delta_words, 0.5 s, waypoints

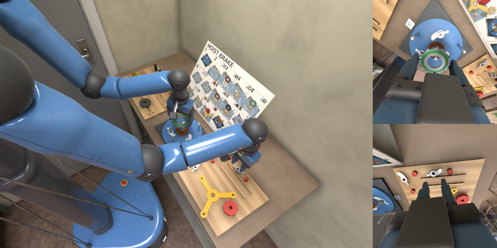R 191 710 334, 0 100 0, 59 0 -81, 32. L -32 685 532, -1 100 0, 91 1 -42, 79. Base. Camera 790, -1 80 60, 100 1 0

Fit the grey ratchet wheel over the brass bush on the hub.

R left 1 open 1 L right 3 down 2 near 3 tipaway 0 close 9 B500500500
